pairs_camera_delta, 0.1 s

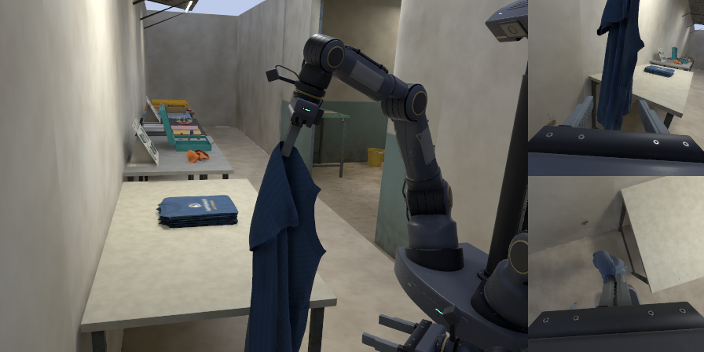R 49 -58 940, -35 89 29, -2 -31 95, 3. L 232 316 860, -79 -11 61, 61 -18 77, 74. Base. Camera 706, 4 -97 -26

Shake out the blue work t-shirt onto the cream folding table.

R: position x=-6 y=-12 z=-2 rotation rx=-0.4 ry=+4.0 rz=+4.3 grip=-3 | L: position x=+0 y=-7 z=+3 rotation rx=-0.6 ry=-1.8 rz=-1.2 grip=-3 | base forward=+0 left=+0 turn_left=+0.0
